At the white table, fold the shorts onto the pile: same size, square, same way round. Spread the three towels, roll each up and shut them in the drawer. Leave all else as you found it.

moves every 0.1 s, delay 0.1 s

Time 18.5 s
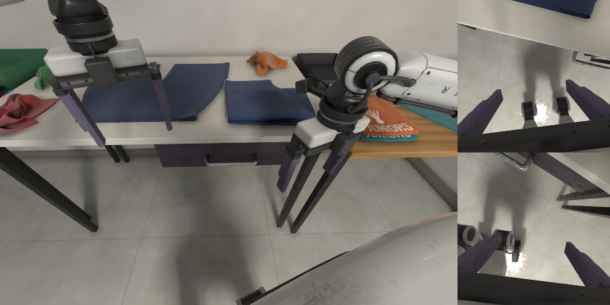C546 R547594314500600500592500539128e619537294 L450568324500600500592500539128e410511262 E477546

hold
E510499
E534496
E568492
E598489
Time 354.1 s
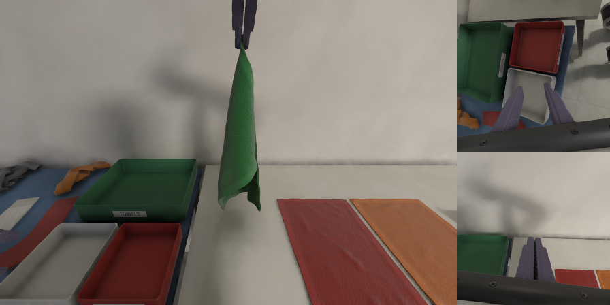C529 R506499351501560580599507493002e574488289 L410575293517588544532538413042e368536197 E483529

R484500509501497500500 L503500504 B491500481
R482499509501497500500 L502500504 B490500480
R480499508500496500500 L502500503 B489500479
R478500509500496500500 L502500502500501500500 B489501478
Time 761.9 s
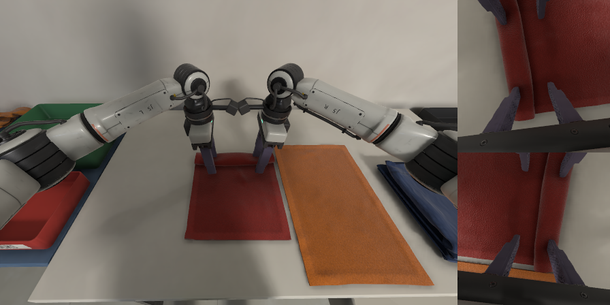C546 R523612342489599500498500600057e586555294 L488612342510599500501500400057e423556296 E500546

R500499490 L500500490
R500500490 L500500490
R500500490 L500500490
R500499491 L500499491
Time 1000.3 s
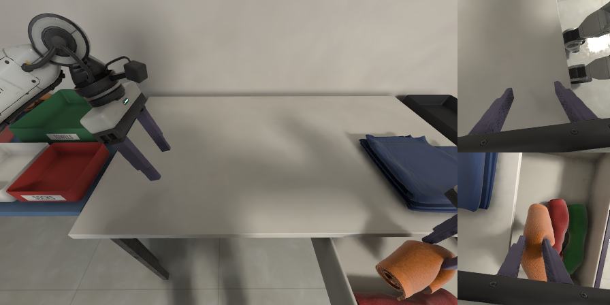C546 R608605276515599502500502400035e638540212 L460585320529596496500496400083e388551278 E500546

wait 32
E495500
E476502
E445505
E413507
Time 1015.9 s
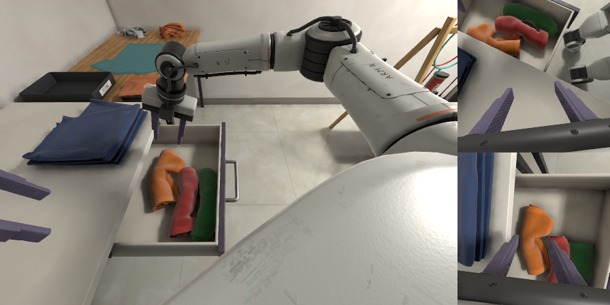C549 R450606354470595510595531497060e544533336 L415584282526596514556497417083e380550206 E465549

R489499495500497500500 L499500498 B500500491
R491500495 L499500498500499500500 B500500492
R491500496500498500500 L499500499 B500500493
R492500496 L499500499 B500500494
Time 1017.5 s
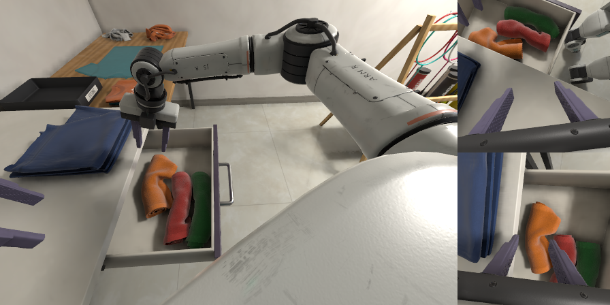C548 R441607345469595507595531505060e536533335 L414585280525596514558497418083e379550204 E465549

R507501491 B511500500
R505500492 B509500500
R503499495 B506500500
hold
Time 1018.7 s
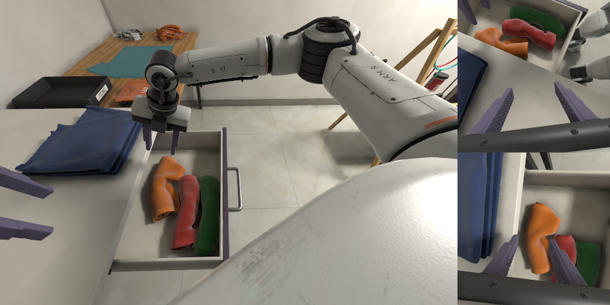C549 R456607347470595511595530494060e550533330 L420585289527596511548497412083e377550217 E471549

E609500
E604500
E578500
hold
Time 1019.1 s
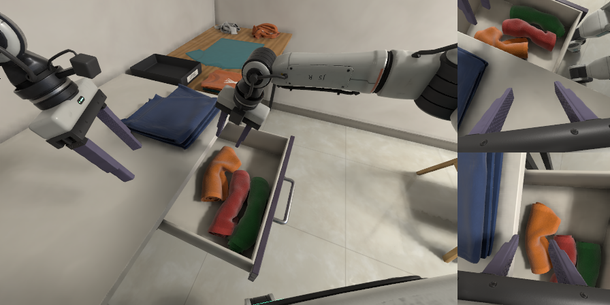C549 R506607355477595521585530458060e586533303 L450585316529596500510497401083e383550265 E494549

hold
hold
hold
hold
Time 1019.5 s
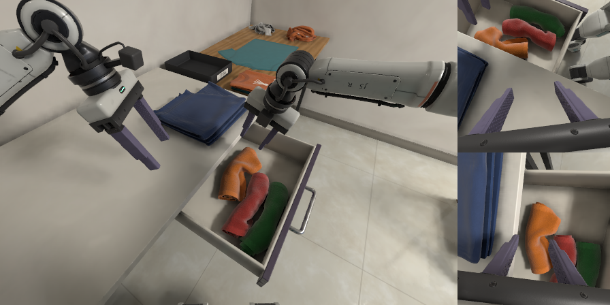C549 R519607353479595524580530449060e594533293 L460585320529596497500497400083e387550278 E500549

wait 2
R501500501499504501500 L503500499501503502500
R502500501497509502500 L506500499502507504500
R502500502496514503500 L510500498503510505500e508492509
R502500503495516504503 L511501498504512506500e510486511
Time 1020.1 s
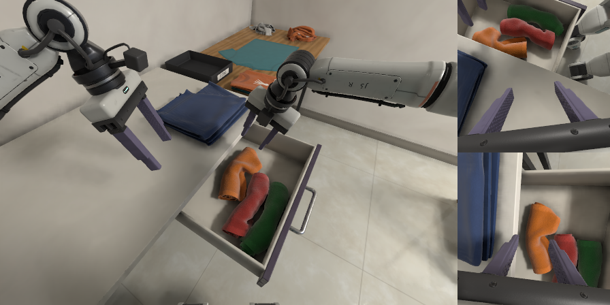C548 R520607354479595523576530443060e594533293 L461585320526596497495498400083e389549279 E500549

R502500503495517505500 L512501498504513507500e512488512
R502501502495518505504 L513501498504513507500e513487512
R503501502495518504500 L513502498504513506500e513484511
R503500502495517504500 L512502498504513506500e511485509
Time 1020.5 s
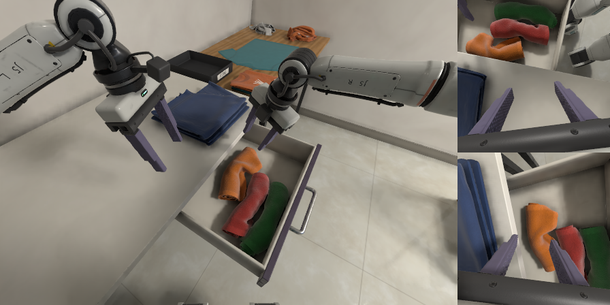C549 R521607355479595521557530424064e593533294 L466585319516599499476503403083e394544284 E500549

R502500503495517504500 L511502499504513506500e514488510
R502500503495517504503 L511502499504513507500
R502500502495517504500 L512503499503513507500e516491511
R502499502495518504500e499499500 L512503499503513506500e515486509
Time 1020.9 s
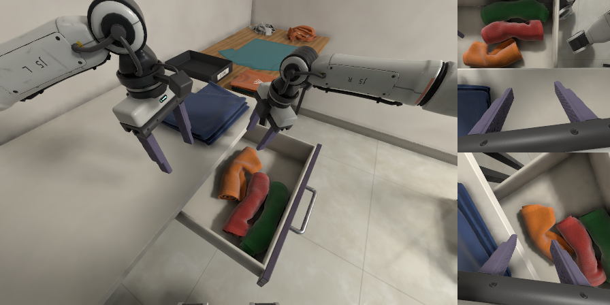C549 R522607356478596519530525408067e593533294 L472586319505600503455505411083e402537290 E500549

R502501502495518504500 L512503499504512506500e516487508
R502501503495517505503 L511503499504512506500
R502500502495517505500 L512503500504513506500e516490507
R502501502494517504500 L512504500502513506500e515486506
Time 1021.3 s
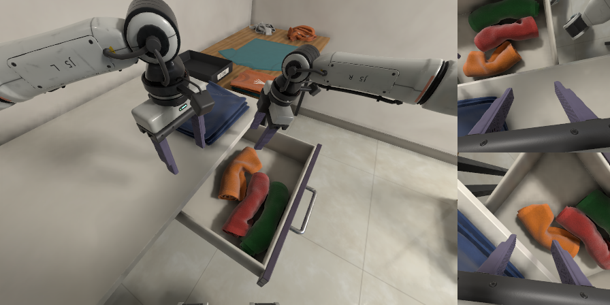C549 R522607357477596518506520402070e593534294 L476587318497600507440504420083e407533293 E500549

R501500503494517503500 L512504500501512504500e514489505
R501501502495518503500 L512505501499512502500e513499505
R501501502495518503500 L513505501498512501500e513504505
R501501503494517503503 L514506501498512501500e514503505
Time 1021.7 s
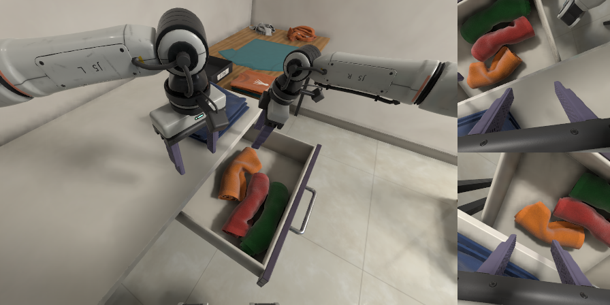C549 R523608358476596516479511403070e592534294 L481589318492599510426501433083e414530295 E500549

R501501503494517502500 L513508501499512502500
R501500503495517502500 L513508502499512502500
R501501502495517503500 L514508501498512502500
R502501502494518503500 L514508501498512501500
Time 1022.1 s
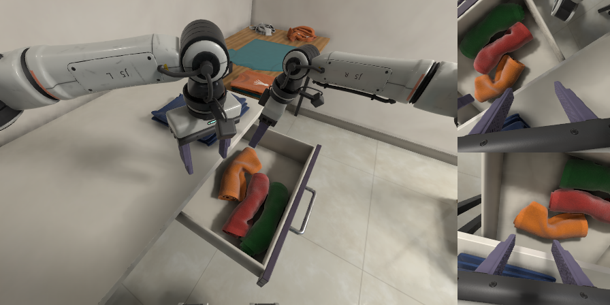C549 R524608359476596514451501413073e590535295 L488593319491599509414497449083e422532298 E500549

R501501502494518503500 L513509502499512501500
R500501502495517503500 L512510503499512502500
R501501502495517503500 L511510502499512502500
R501501502494517503503 L511510502498512501500
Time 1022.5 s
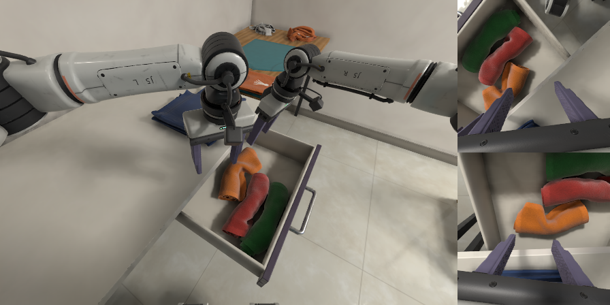C549 R524609360475596512432492427073e590535295 L493597320490599508407493464083e426533299 E500549

R500501501494517503500 L509510502498512501500
R500501501494518502500 L508510502499511502500
R500501501495518502500 L507510502499510502500
R500501501495517502500 L506510502499509501500
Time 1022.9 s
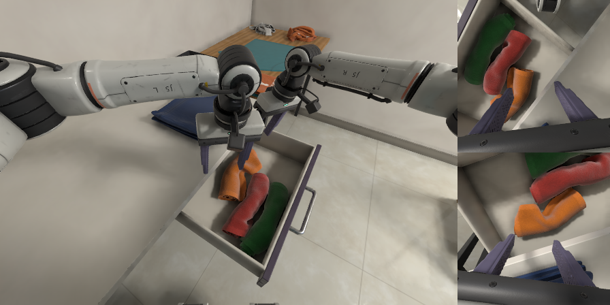C549 R524609360474596510416483448076e589536296 L497601321489599507402490481083e431535300 E500549

R500502501494517502500 L504511502500507501500
R500502501494518502500 L504511502500506501500
R500501501494518502500 L504511502500505501500
R500501501494517501500 L505511502500505501500
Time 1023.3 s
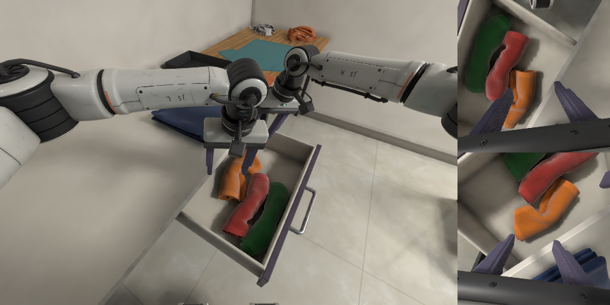C549 R524610361474596509406477474076e588536296 L499606322488599507401488493083e434537300 E500549

R500502501494517501500 L505512501500506500500
R500502500494517502500 L504513501500506500500
R500501500494517502500 L503513501500506501500
R500501500494518502503 L503513502500506501500
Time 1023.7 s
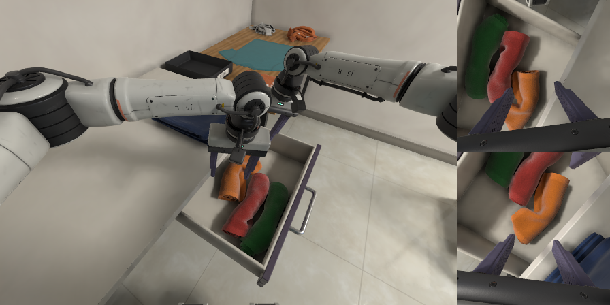C549 R524610361474596507404473502076e586536296 L501611322487599508401487501083e437540300 E500549

R500502501494518501500 L503513502500505501500
R500502501494517501500 L502514501499505501500
R499502500494517502500 L502514501499506501500
R499502500494517502500 L501514501500506501500
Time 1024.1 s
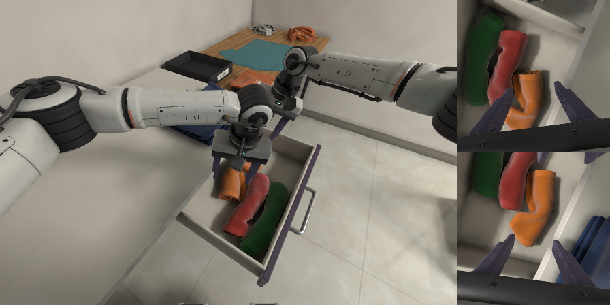C549 R524611361473596505408473529079e585536297 L502617323486599509402485510083e439542300 E500549

R500501501495514501500 L501511501500504500500
R500501500496510501500 L501508500500503500500
R499501500 L500504500
hold
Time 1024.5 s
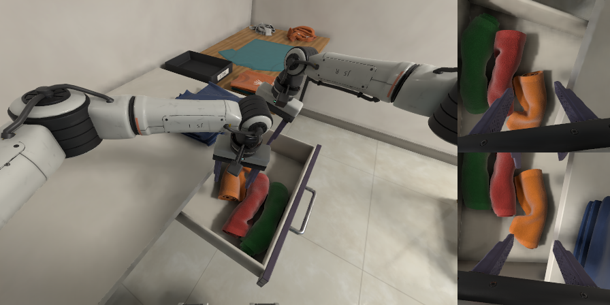C549 R524612361472596503418474550079e584537297 L503622323486599509403485517083e440545300 E500549

L500500500
hold
L500501501500500500497
L501506503500500500497
L501511505
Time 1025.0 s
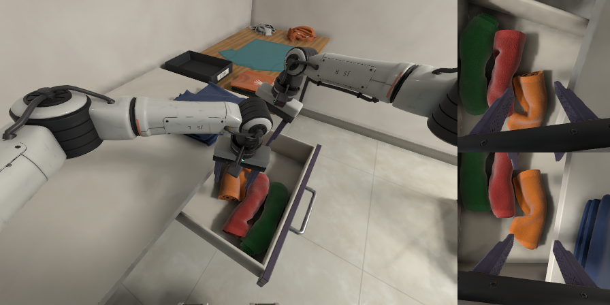C549 R524612361471596503418474551079e584537297 L503623323486599509403485517082e440545300 E500549

L502516507
L501520509500499500500
L501522508
L500522506501499500500
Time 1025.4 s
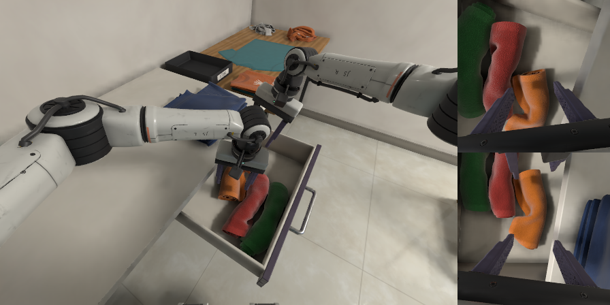C549 R524612361472596503418474551079e584537297 L503631327486599509403484516080e443550299 E500549

L499523504501499500497
L497522503
L496523503
L497522502
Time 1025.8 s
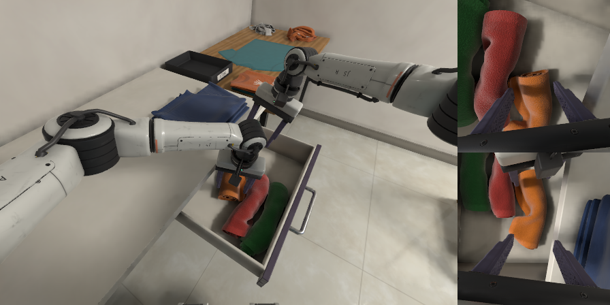C549 R524612361472596503418474551079e584537297 L502641329485598509402484515077e444555298 E500549

L498518501
L498512501
L499507501
hold
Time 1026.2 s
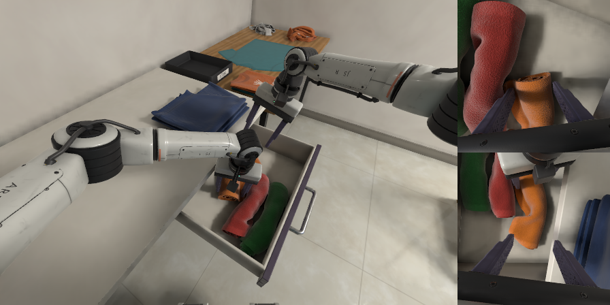C549 R524612361472596503418474551079e584537297 L502647329485598509402484515077e444558297 E500549

hold
hold
L500499500500500500489
L500499500500500500478
L500500499
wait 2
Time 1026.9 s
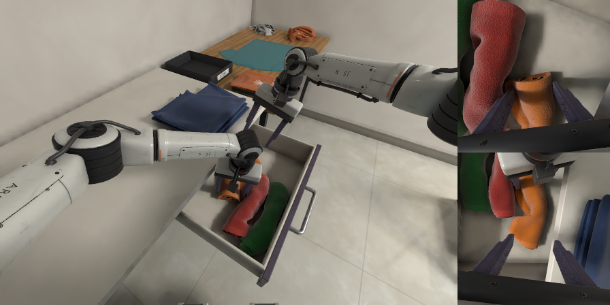C549 R524612361471596503418474551079e584537297 L502647329486599510402484515077e444558297 E500549

hold
hold
hold
hold
hold
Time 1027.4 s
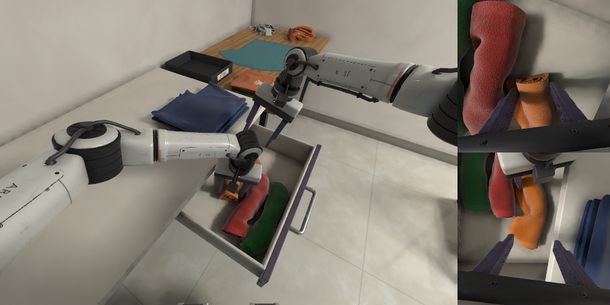C549 R524612361471596503418474551079e584537297 L502647329486598509402484515055e444558297 E500549

hold
L500500500500500500490
hold
L500501500500500500497
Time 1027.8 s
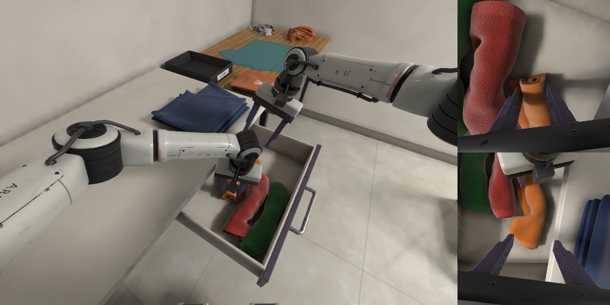C549 R524612361471596503418474551079e584537297 L502647329486599509402484515045e444558297 E500549

hold
L500501500500501500490
L500501500500500500490
L499501500500500500500
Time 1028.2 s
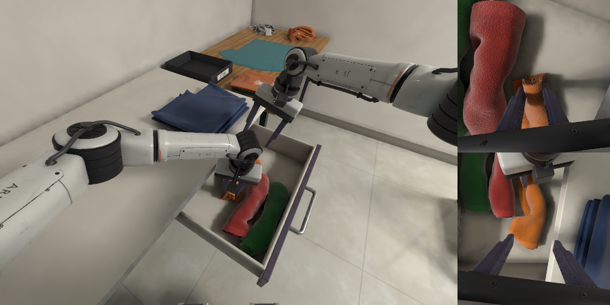C549 R524612361471596503418474551079e584537297 L502647329486599510402484516033e444558297 E500549

hold
hold
L500501500500500500494
hold
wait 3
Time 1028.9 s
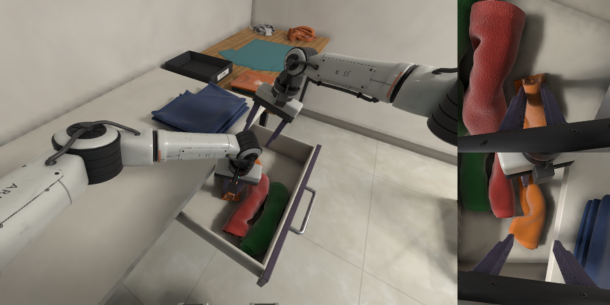C548 R524612361471596503418474551079e584537297 L502648329486599510402484516028e444558297 E500549

L500502500
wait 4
L499498499500501500500
L497496497499503500500
L495495496499505500500
L494495495500506500500
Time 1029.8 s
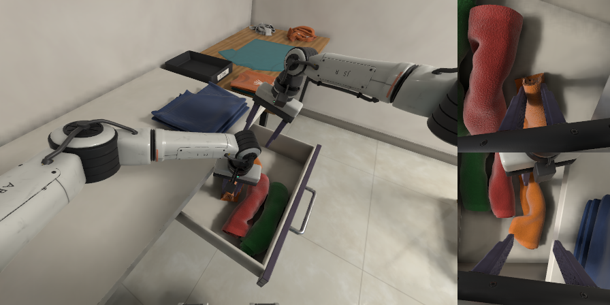C549 R524612361471596503418474551079e584537297 L501646328486599509403484519028e443557297 E500549

L494496493501506500500
L493498492500507500500
L493498491500507500500
L492498491500506500500
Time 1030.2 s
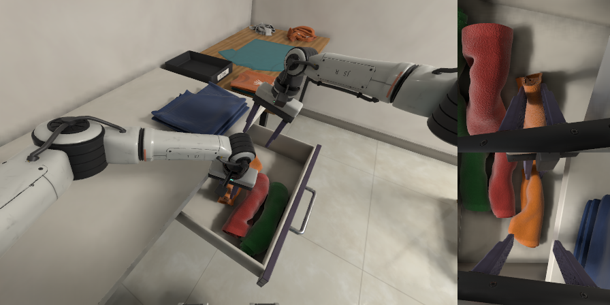C549 R524612361471596503418474551079e584537297 L497645324487598512406484529028e437556298 E500549

L492499490500506500500
L492500490500507500500
L493500490500506500500
L493500490500505499500
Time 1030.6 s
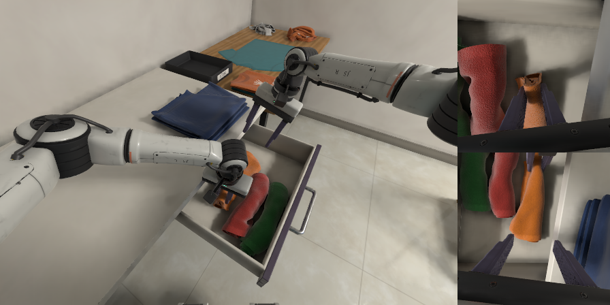C549 R524612361471596503418474551079e584537297 L494645320489598513409484538028e432555298 E500549

L493500489500504499500
L493500490500503500500
L494500490501503500500
L494500490501503500500
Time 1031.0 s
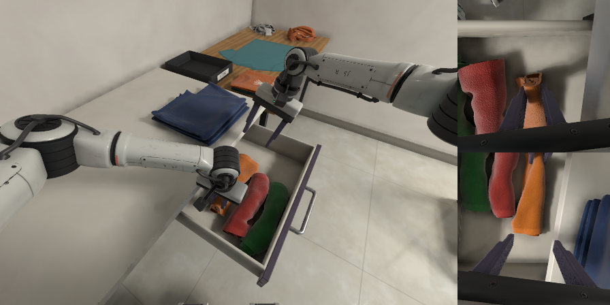C549 R524612361471596503418474551079e584537297 L491645316490598515411485543027e427554297 E500549

L493500490500503500500
L493500490500503500500
L494500490500503500500
L494500490500503500500
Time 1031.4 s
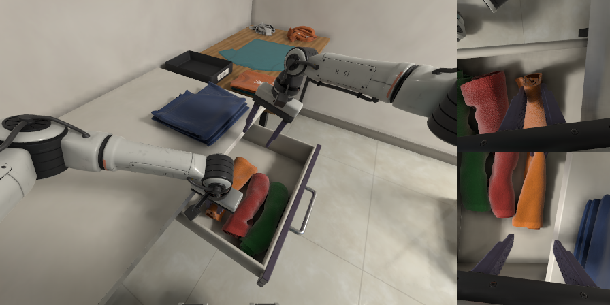C549 R524612361471596503418474551079e584537297 L488645311491598516413485547027e423554296 E500549

L495500492500503500500
L496500494500502500500
hold
hold
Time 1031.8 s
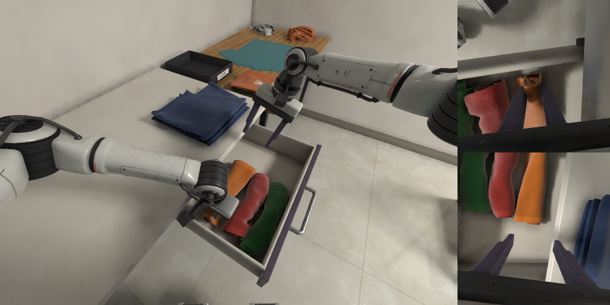C549 R524612361471596503418474551079e584537297 L487645309492598516414485549027e421554296 E500549

hold
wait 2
R497502496
R494505491500500501495
R492508486501500502500
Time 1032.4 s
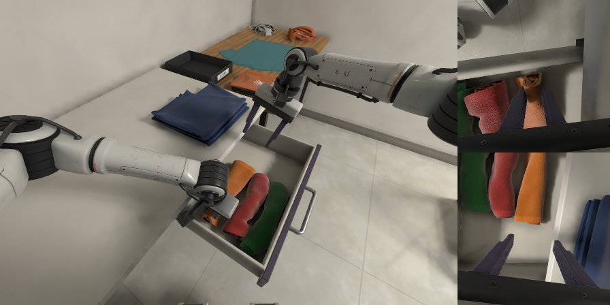C549 R523612360471596503418474551079e585537297 L487645309492598516414484549027e421554296 E500549

R491510484501500502492
R491511485500500502500
R491511485500500502494
R491512486501500502500
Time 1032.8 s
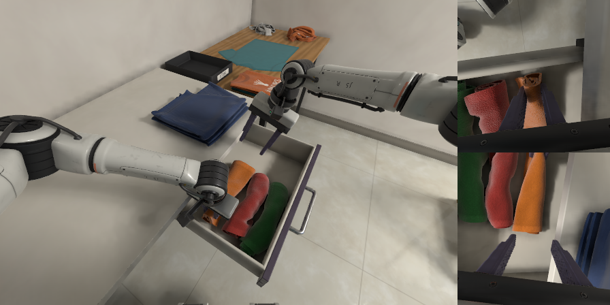C548 R520616355469595504419471551071e589539296 L487645309492598516414485549027e421554296 E500549

R492513487501500502500
R492514488
R492514489500500501496e499503501
R490514490
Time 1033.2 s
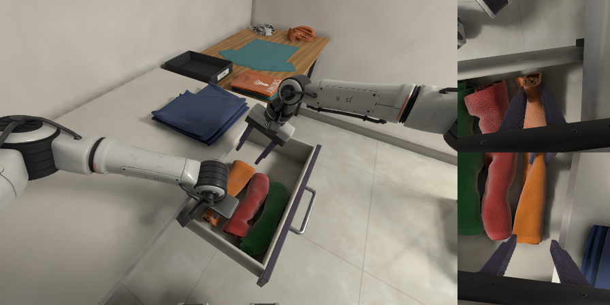C549 R516622349467594505420469550067e591541294 L487645309492598516414485549027e421554296 E500549

R489515492
R489517493
R489518495
R490518497
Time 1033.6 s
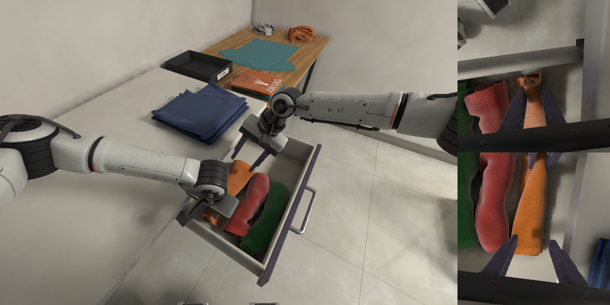C549 R511629345466594505420468550063e588543295 L487644309492598516414485549027e421553296 E500549

R491518499500500500497
R492518499
R492519500
R493519501
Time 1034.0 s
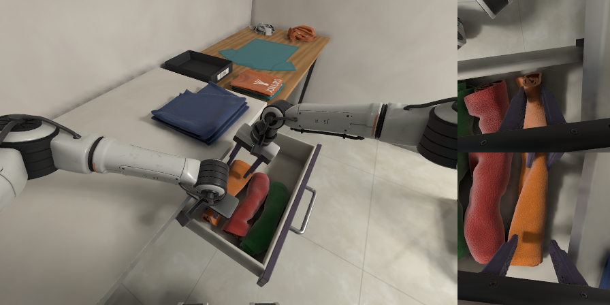C549 R507636344466594505420468550060e585547296 L487644309492598516414484549027e421553296 E500549

R494519501
R495515502
R496511502
R498506501
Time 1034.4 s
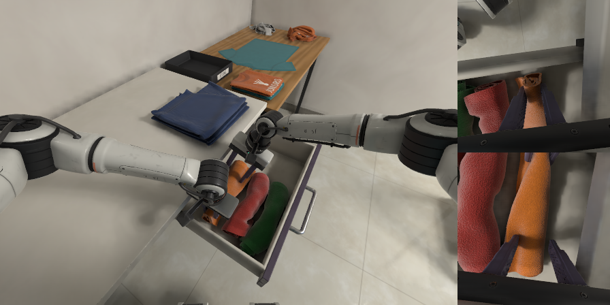C549 R504644345466594505420468550060e581552297 L487644309492598516414484549027e421553296 E500549

hold
hold
hold
R500500501500500501491
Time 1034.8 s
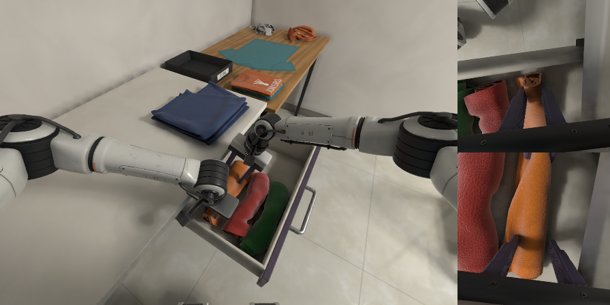C549 R504645345466594505420468550060e580553297 L487644309492598516414484549027e421553296 E500549

R500500501500500501484
R501501500500500499500
R502501499499500498475
R502502499498500497500
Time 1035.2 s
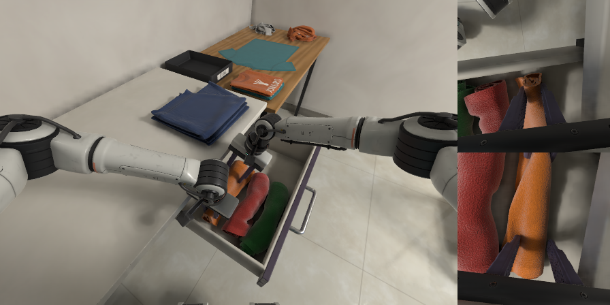C549 R504645345466594505419469550044e580553297 L487644309492598516414484549027e421553296 E500549

R502502499497500496493
R503503498497500496500
R503503498498500496497
R503503498498500496500
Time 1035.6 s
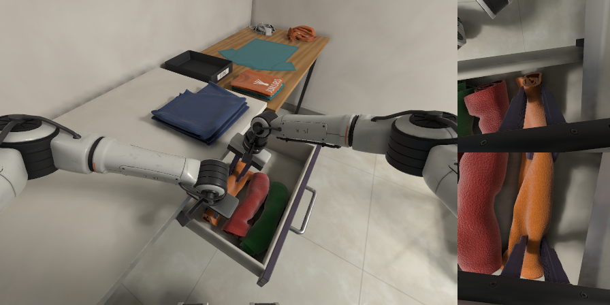C548 R505646344471596501418475552026e577553297 L487644309492598516414484549027e421553296 E500549

R502503499498500496500
R502503499498500497500
R501503499
hold
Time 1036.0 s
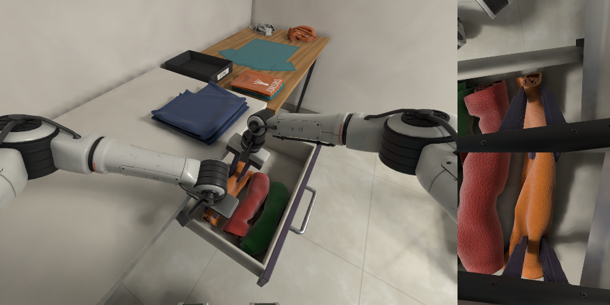C548 R506646344475597499417480552026e574552298 L487644309492598516414484549027e421553296 E500549

R501502499
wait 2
R501500500 L500498500
R500497500 L499495500501501501500
R500494500 L498493501502501502500e503493502
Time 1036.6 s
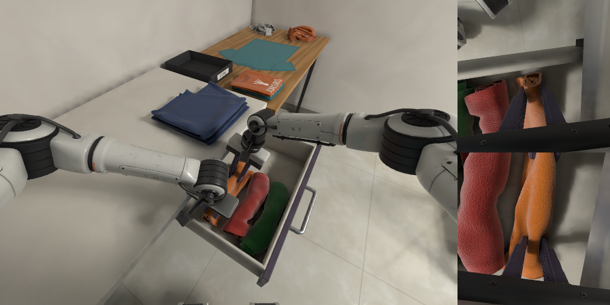C548 R506646344476597499417480552026e574552298 L487643309491598516414484549027e421553296 E500549

R500491500 L498493501502500502500e503493502
R499490501 L498492501501500502500e503493502
R498490501501500501500 L498493502501501502500
R497490501502500502500 L497493502502502502500
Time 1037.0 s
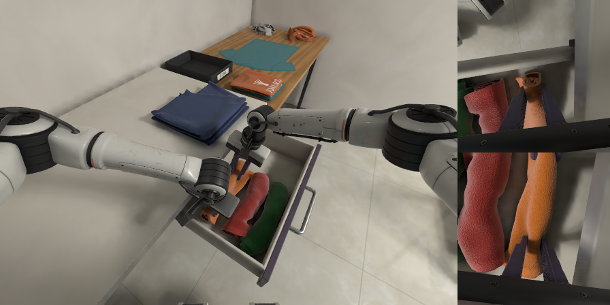C549 R506643344476597499417480552026e575550298 L486640309488598519415480549027e422551297 E500549

R497490502502500503500 L496494502502502502500
R497490502501500503500 L495494503501501503500
R498491502501500503500 L495494504501501503500
R498493502 L496495503501501502500
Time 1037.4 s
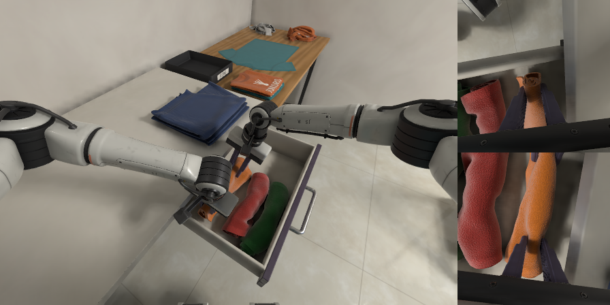C549 R505638345472596501418475552026e577548298 L484638310485597521417476551027e423548297 E500549

R497495501501500501500 L497498502501501501500
L498499501
hold
hold
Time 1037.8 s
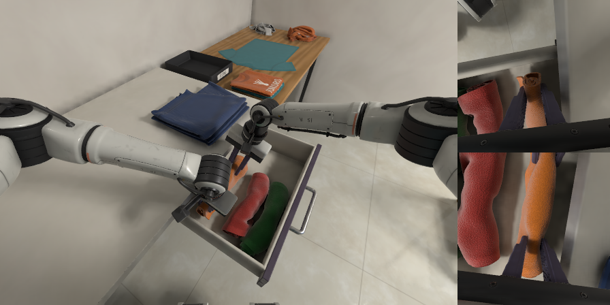C549 R504637345471596502418474551026e578547298 L483636311484596523418474552027e422547297 E500549

hold
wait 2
R500499501501500502500 L500500500501500503500
R499499502502500504500 L499501501501499505500
R499499502503499506500 L499501502501499507500
